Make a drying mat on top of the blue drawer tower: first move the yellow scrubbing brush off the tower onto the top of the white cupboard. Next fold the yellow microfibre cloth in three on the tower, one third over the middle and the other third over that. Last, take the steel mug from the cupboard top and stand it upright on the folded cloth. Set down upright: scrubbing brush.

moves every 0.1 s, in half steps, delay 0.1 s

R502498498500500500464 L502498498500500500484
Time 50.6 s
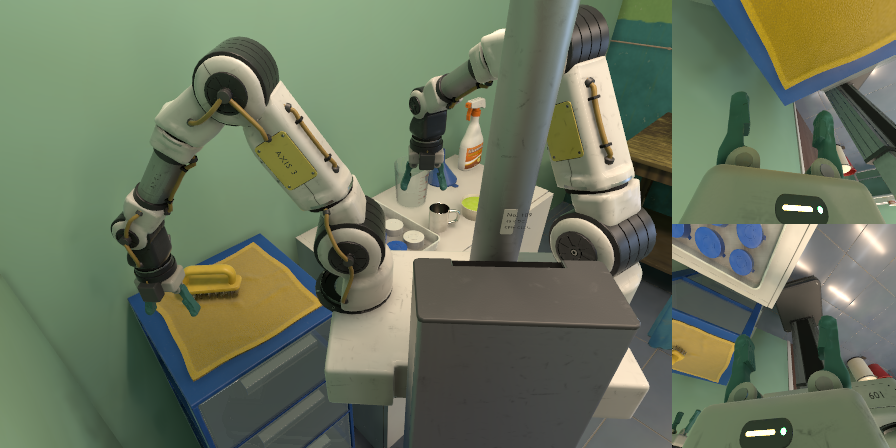C536 R541631460500600500600500491072e571540398 L412649390500600500599500490072e466540382

R508498499 L502498502500498500500
R516498499500502500500 L503500507502494502500
R533500500500506500500 L503502515504484503500
R553500501500508500500 L504504523505476505500
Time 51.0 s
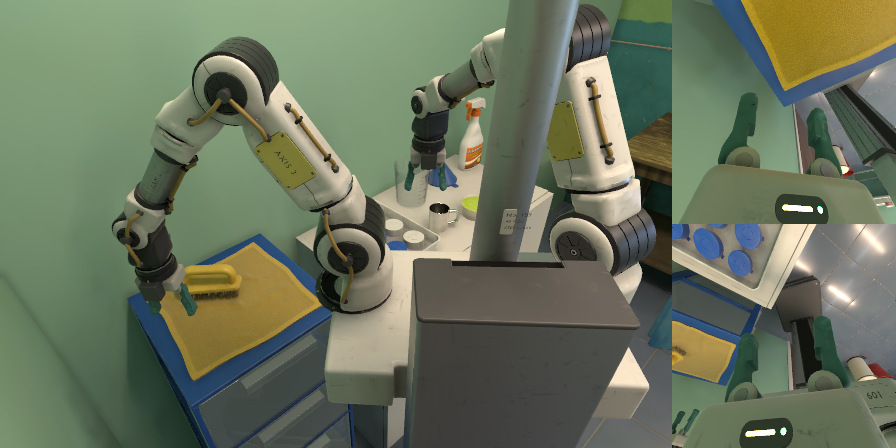C536 R544631460501600500599499489038e572540398 L412649391499600501600501495056e466540383

R573498503500510500500 L503504531507468505500
R587498503500512500500 L504504537509464508500
R597498503500514500500 L503506539509462508500
R601500502500514500500 L503506541509462508500
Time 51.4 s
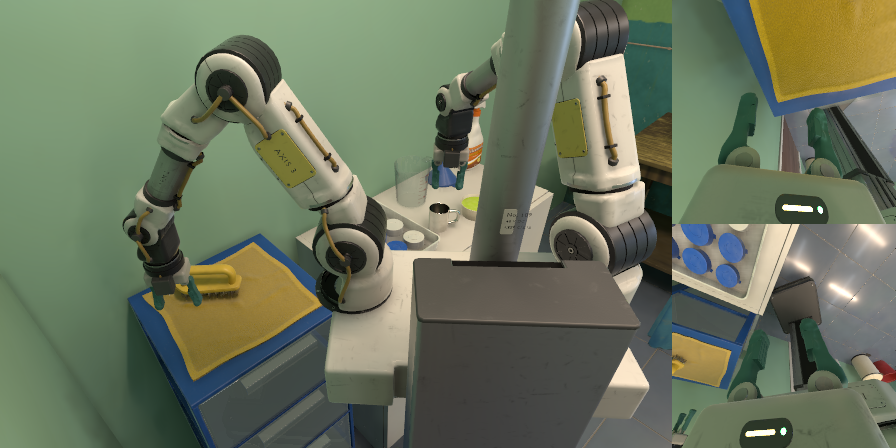C536 R559631461500600500598500481036e577538396 L413651398494600505598505518056e467540385

R601500502500514500500 L503506541509462508500
R599500503500514500500 L503506541509462508500
R599498503500514500500 L503508539509460508500
R599498503500514498500 L503506539508460510500
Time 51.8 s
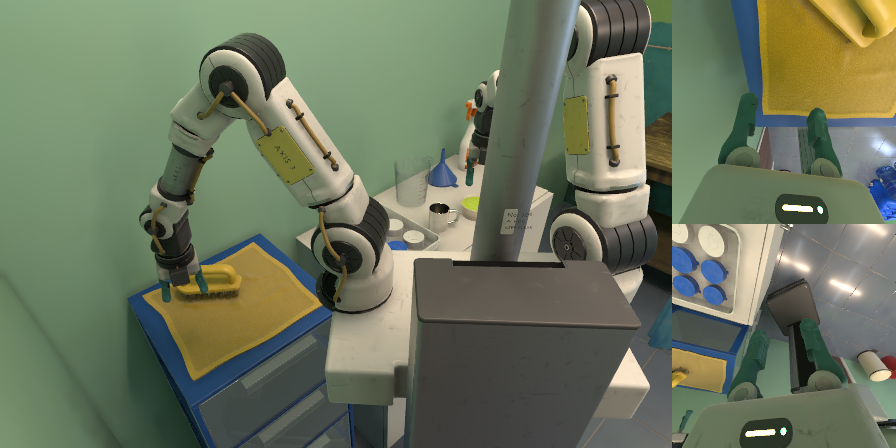C536 R579631461500600500596500472036e582537395 L413653407487599508589508544056e467540389

R601500502500514498500 L501506539508462510500
R601500504500514498500 L503506539509462508500
R601500502500516500500 L503506539509462508500
R599498502500516500500 L503506539509462508500
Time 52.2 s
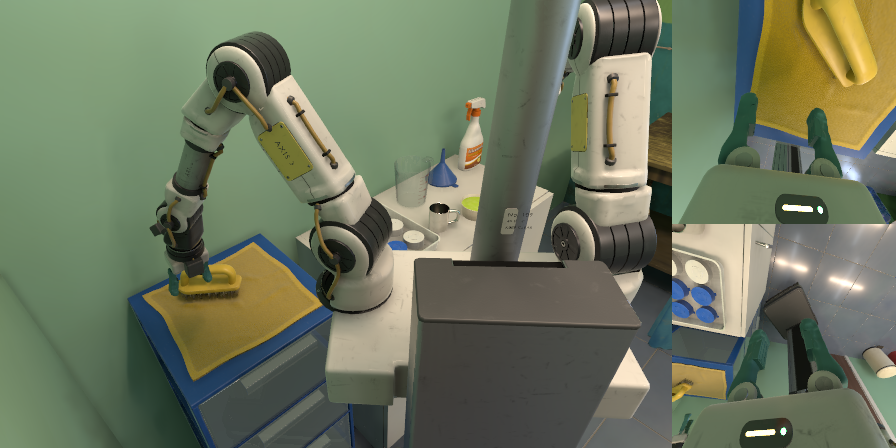C536 R598631462500600500593500462036e586538397 L413654415480597509574509566056e468541394

R599498502500514500500 L503506539509462508500
R601498504500514498500 L503506539509460508500
R591500502500512498500 L503504539508460510500
R579500502500512500500 L501506539508462510500
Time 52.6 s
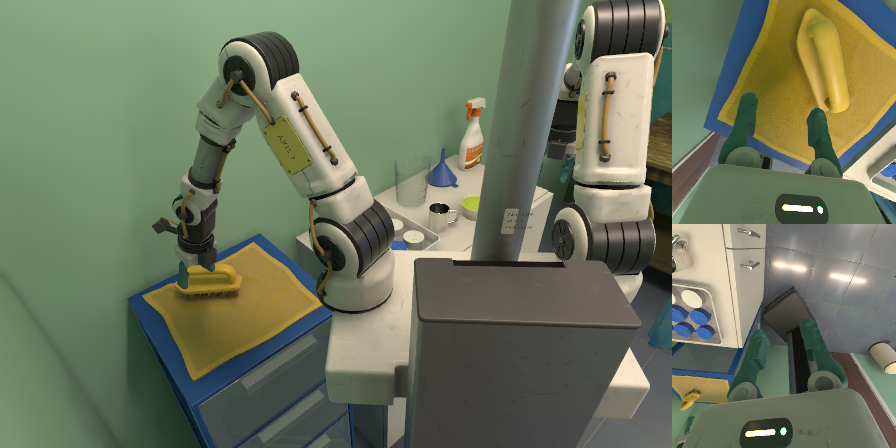C536 R615631463500600500589500454036e590539400 L413656422473596508556508583056e470542400

R559500500500508500500 L502506537509462508500
R541498499500506500500 L502508535509462508500
R521498498 L502506537509462508500
L501506539509462508500
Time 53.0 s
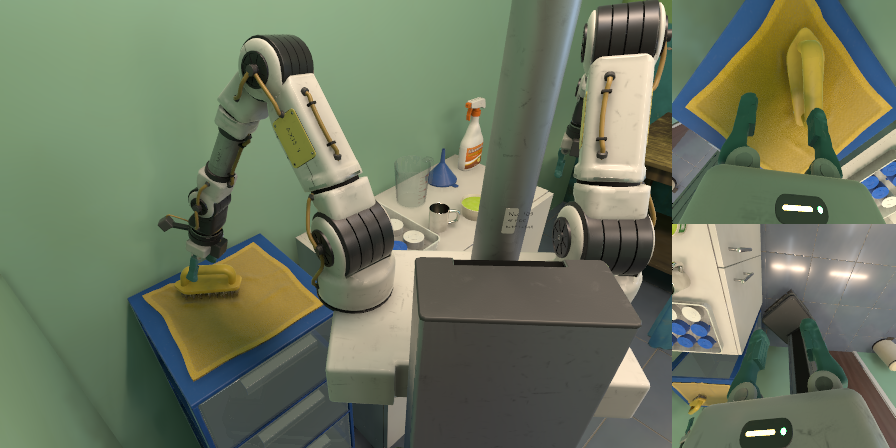C536 R626632463500600499586500449036e594541403 L413657431465594505529505596056e475546413

R502498498 L504506537509462508500
L502504533509466508500
L504504525505474507500
L501502516503480505500
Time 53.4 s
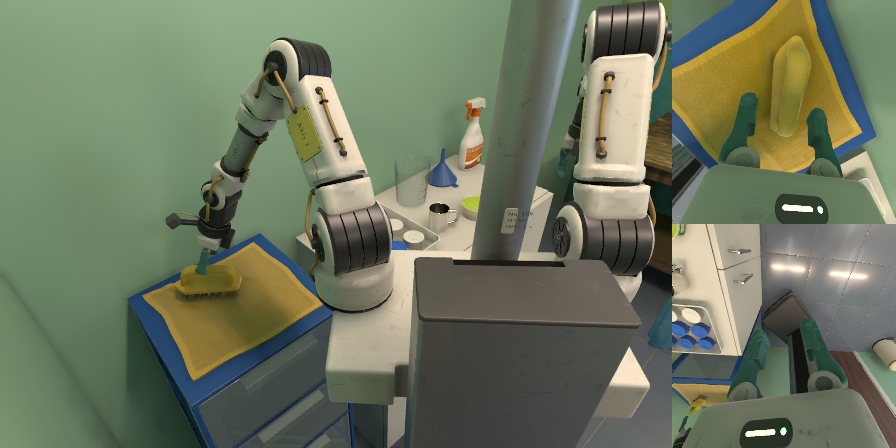C536 R627631464500600499586500450036e594541403 L414659438460592501506501600056e482550422

L501500508
L500498502502496500500
hold
hold
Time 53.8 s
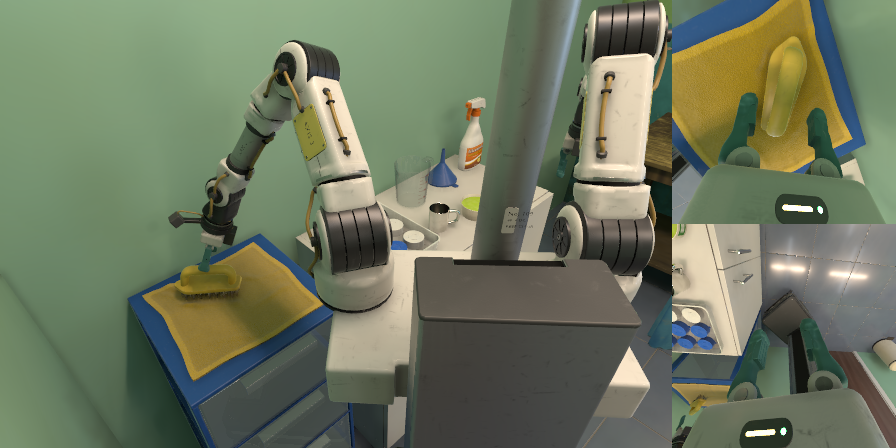C536 R626631463500600499586500450036e594541403 L414659439459591500501500600056e483552424

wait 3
R501498496 L501498496
hold
L503498496
L503498496
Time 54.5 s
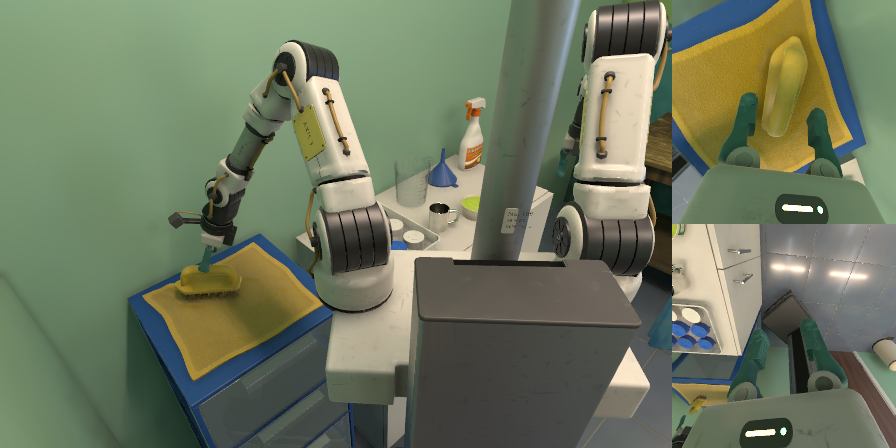C536 R626631463500600499586500450036e594541403 L414659439459591500501500600056e483552424

hold
hold
L494510499
L488524500
L480542498
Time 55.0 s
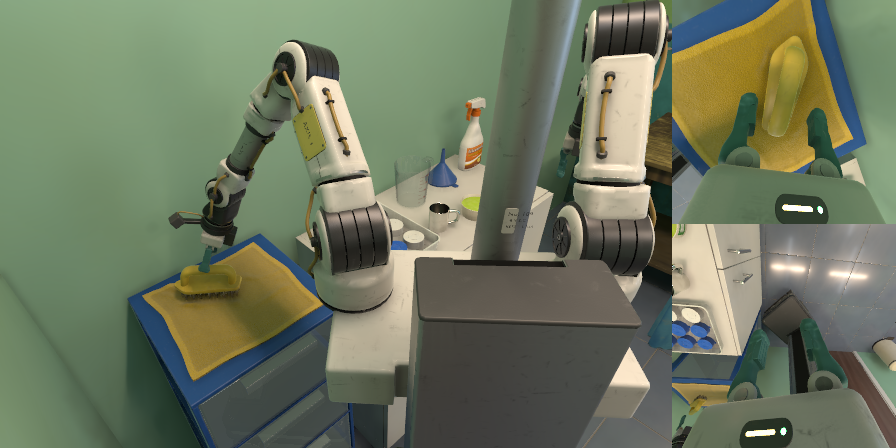C536 R626631463500600499586500450036e594541403 L414660439459591500501500600056e483552424

L478552500
L480548500
L484536499
R503498496 L492516499
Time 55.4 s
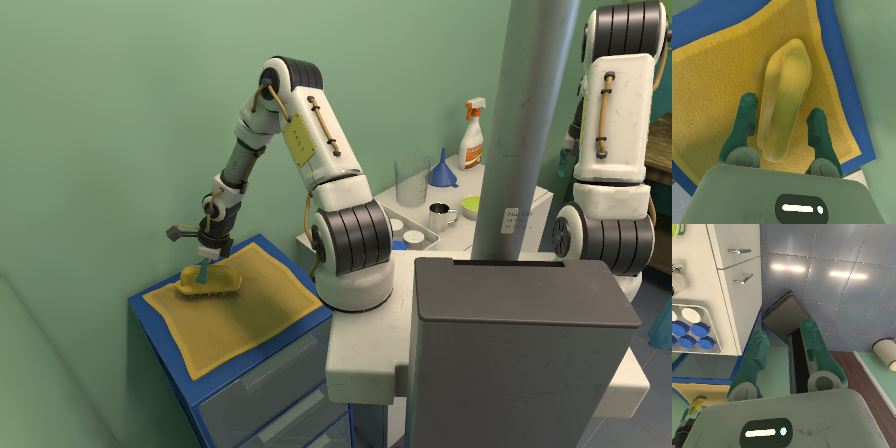C536 R626631463500600499586500450036e594541403 L409670439460591500501500600056e474560428

L498504498
hold
hold
hold
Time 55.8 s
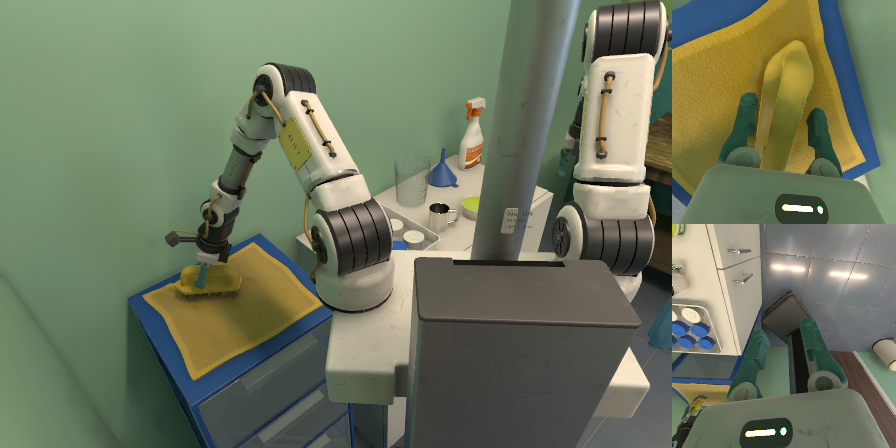C536 R627631463500600499586500450036e594541403 L408672439459591500501500600056e473560428

L502498498500500500460
L502498498500500500460
L500498498500500500460
hold
L501498496500500500460
L502498498500500500470
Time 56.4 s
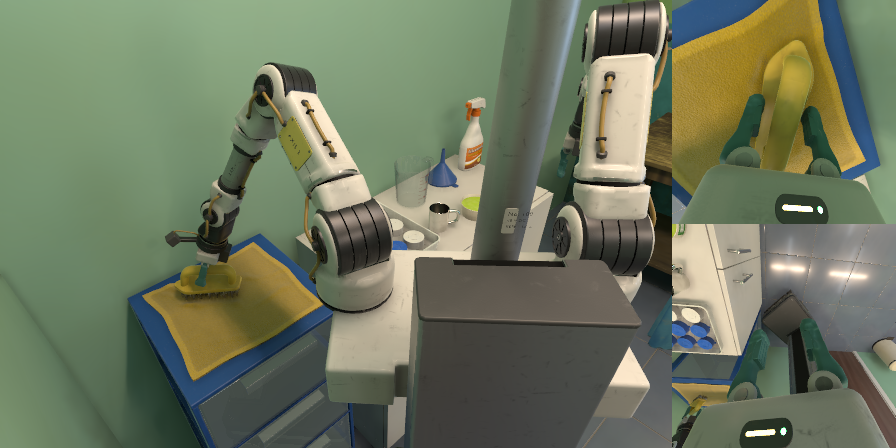C536 R627631463500600499586500450036e594541403 L408672439459591500501500600020e473560428

hold
hold
hold
hold
L502492498
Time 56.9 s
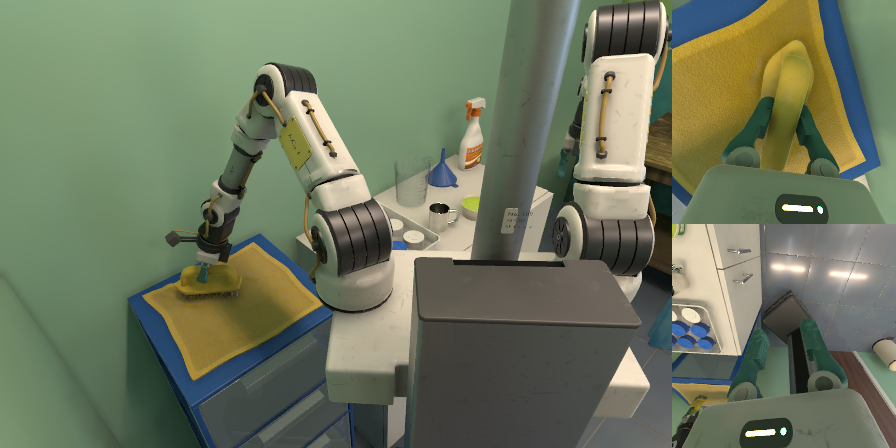C536 R627631463500600499586500450036e594541403 L408672439459591500501500600020e473560428

L504480499
L516460503502504500500
L530442512502510500500
L551444523500518500500
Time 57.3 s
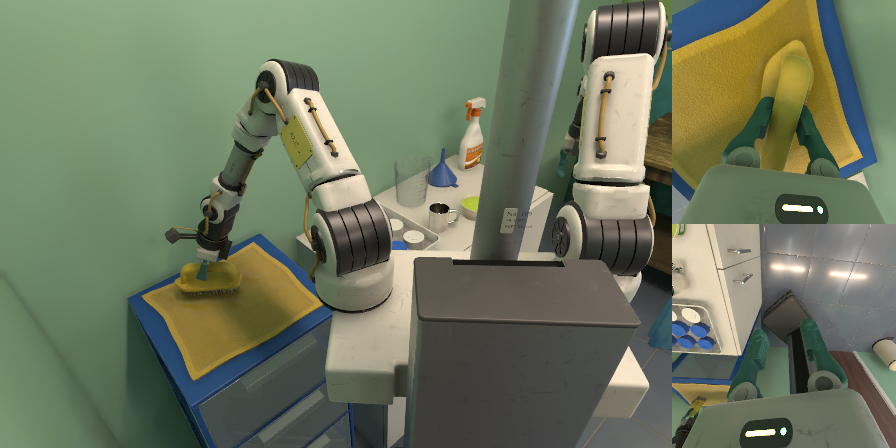C536 R626631463500600499586499450036e594541403 L410667440459591501503500600020e478555425

L573462535500528500500
R502500498 L586484542500536502500
L593494547500540500500
L595500547500540500500
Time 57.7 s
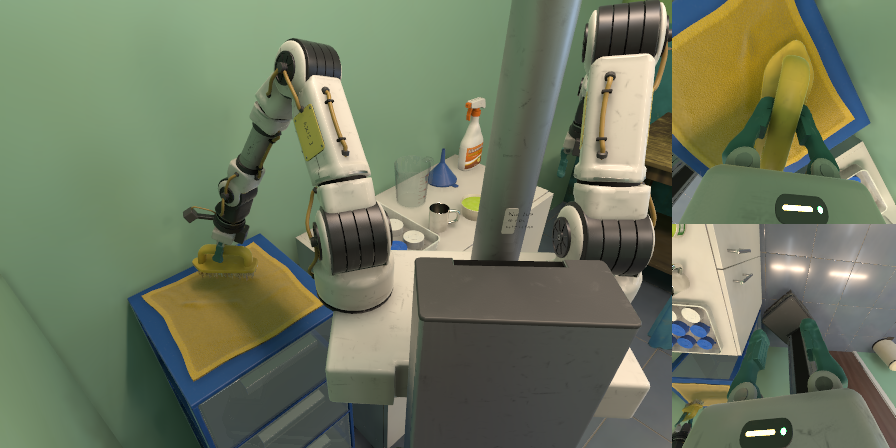C536 R627631463500600499586500450036e594541403 L424660447460591509522500597020e487549422

L593500547500540500500
L594500545500540500500
L594500545500540498500
L595500546500540498500
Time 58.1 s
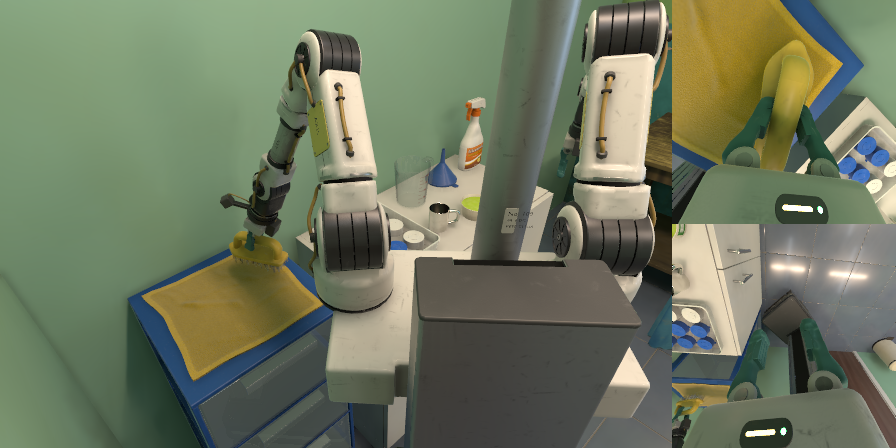C536 R627631463500600499586500450036e594541403 L440661455463591518545500589020e493547421

L596500542500542500500
L596498542500540500500
L597498540500540500500
L597500538500540498500
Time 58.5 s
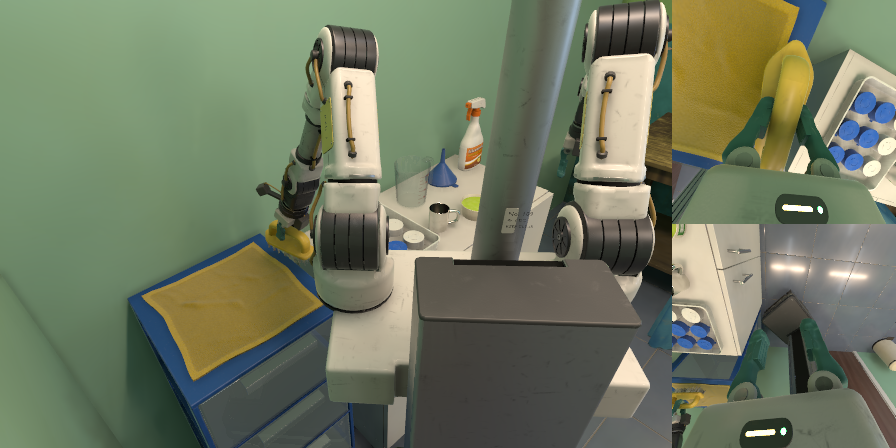C536 R627631463500600499586500450036e594541403 L462661465470591529570500571020e502546420

L597500538500542498500
L595498537500540500500
L597498536500542500500
L600500534500540498500
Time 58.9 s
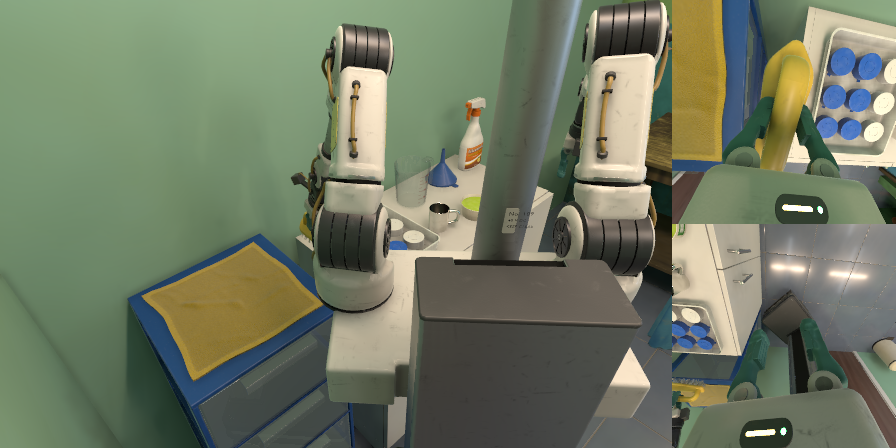C536 R627631463500600499586500450036e594541403 L481661473480591535587501549020e508546419

L600500534500540498500
L600500534500540500500
L598498532500540500500
L598498532500542500500
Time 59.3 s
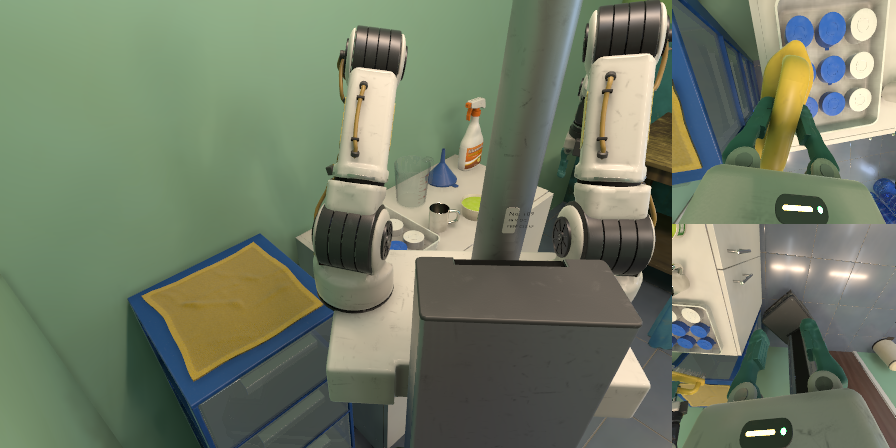C536 R627631463500600499586500450036e594541403 L501662480490591539597501523020e513547420

L598498532500540498500
L598500530500540498500
L598500530500540498500
L598498530500542498500
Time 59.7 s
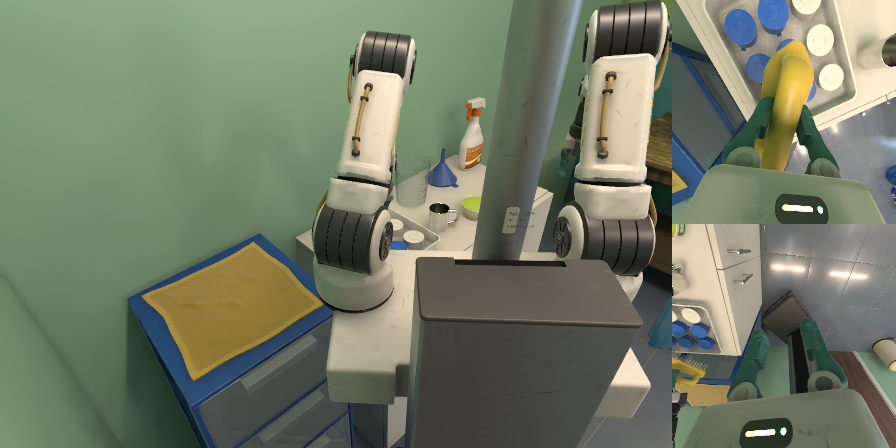C536 R627631463500600499586500450036e594541403 L518662486500592540600501498020e515549421

L598498530502542498500
L598498530502540498500
L598498530500540500500
L596498529500540500500
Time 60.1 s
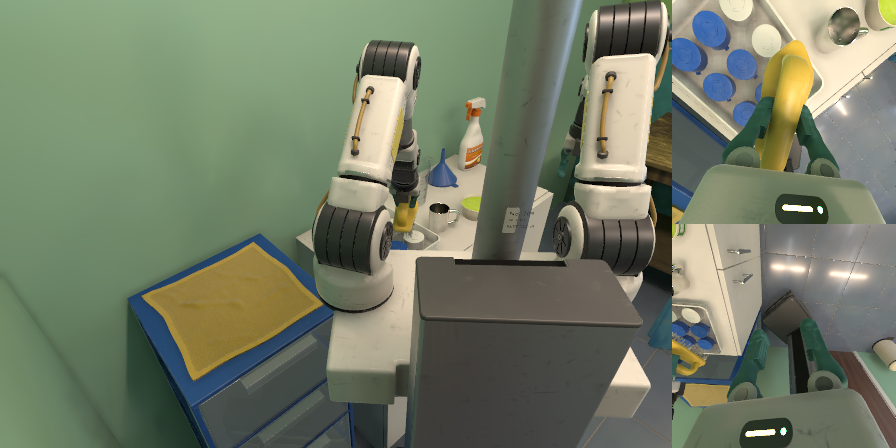C536 R627631463500600499586500450036e594541403 L541662493513591538595500467020e518555426

L596498531500540498500
L596500531500540498500
L596500529500540498500
L598508530502540498500
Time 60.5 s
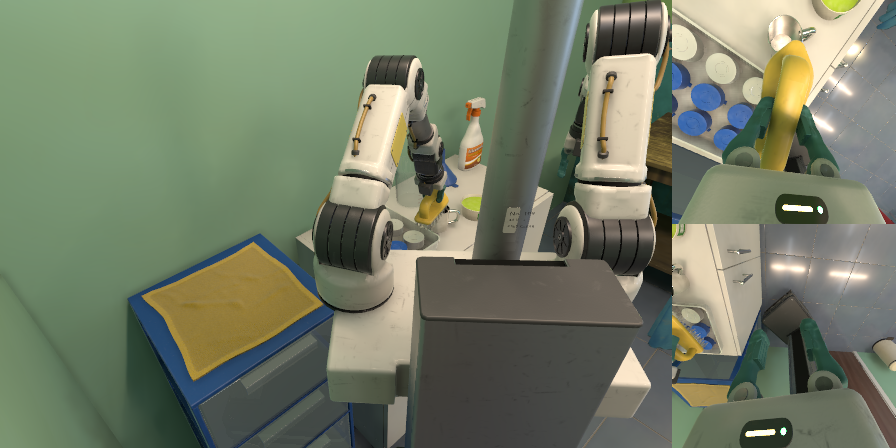C536 R627631463500600499586500450036e594541403 L561663499523592533582500443020e520564432

L598522530502538498500
L586548528500532500500
L565578522500522500500
L546596516
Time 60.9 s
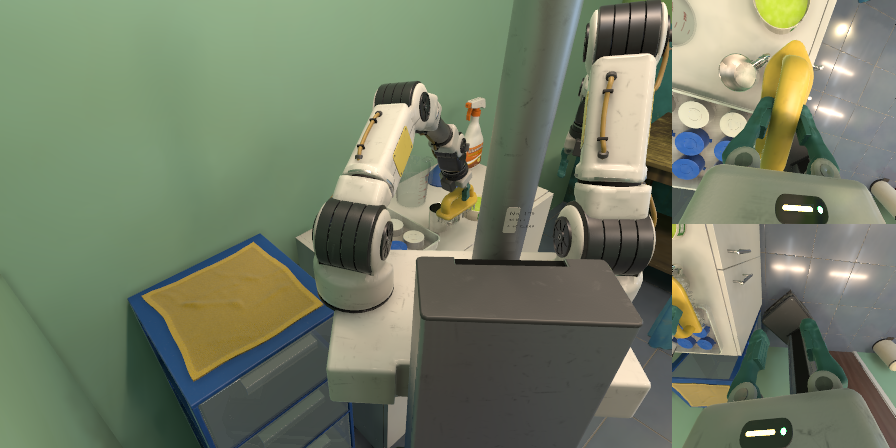C536 R627631463500600499586500450036e594541403 L579670505530592526566500425020e526582438

L528598511502504498500
L515582505
L504560501
L498540500
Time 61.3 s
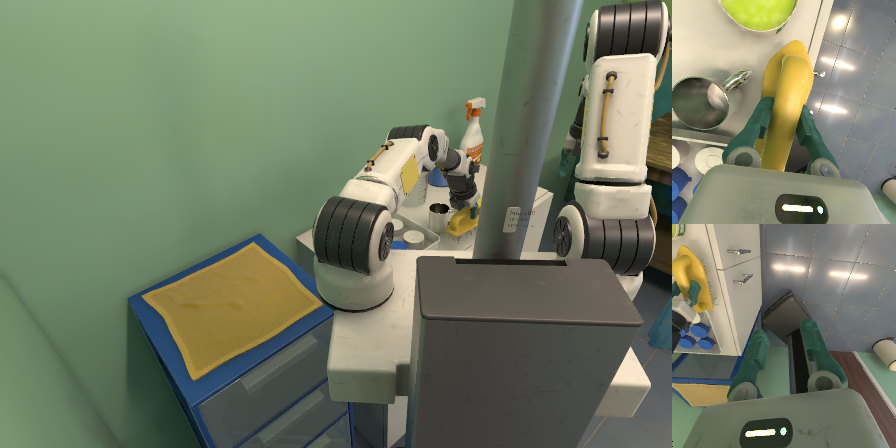C536 R627631463500600499586500450036e594541403 L585688507531592525563500422020e530600439

L496526499
L496516497
hold
L496502497
